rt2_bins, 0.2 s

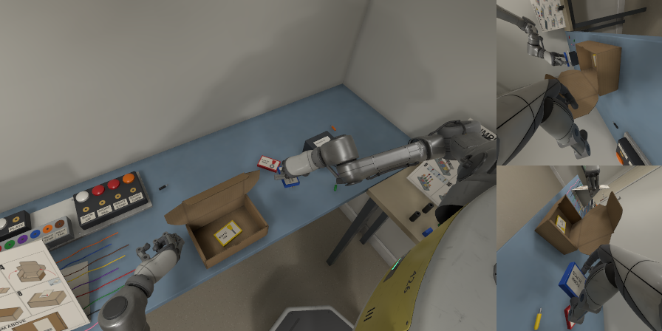R 497 -271 125, 36 -20 -91, 55 84 3, 32, tips 14 17 125, 16 83 125, 7 48 68, -11 46 61. L 620 185 161, 86 -32 -39, 35 94 0, 30, tips 14 -19 122, 17 -82 124, 6 -47 81, -11 -43 71. Base. Camera 224 261 927, 40 -46 -79, -74 -67 2

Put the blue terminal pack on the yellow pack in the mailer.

0 116 164 129 128 129 139 213 128 128 128 128 128 128 128 128 128 128 129 127 128 128 128 128 128 128 181 128 128 128 128 128 128 128 128 128 128 128 128 128 128 128
